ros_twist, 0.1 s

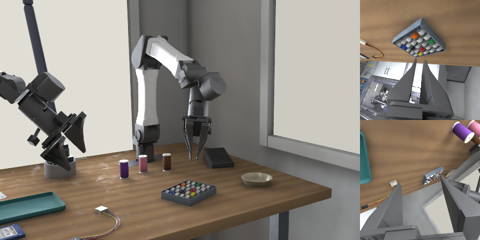R 217 -55 106, 40 57 -72, -41 81 42, 75. L 408 214 92, 35 -47 -81, 69 71 -11, 14. Camera 1187 -531 376, -74 66 -16, 67 74 -2

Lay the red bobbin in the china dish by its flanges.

right_twist: {linear: {x: 0.000, y: 0.000, z: 0.000}, angular: {x: 0.00, y: 0.00, z: 0.00}}
right_gripper: {position: 0.075}
left_twist: {linear: {x: 0.062, y: -0.067, z: -0.050}, angular: {x: 0.41, y: -0.02, z: -1.29}}
left_gripper: {position: 0.014}
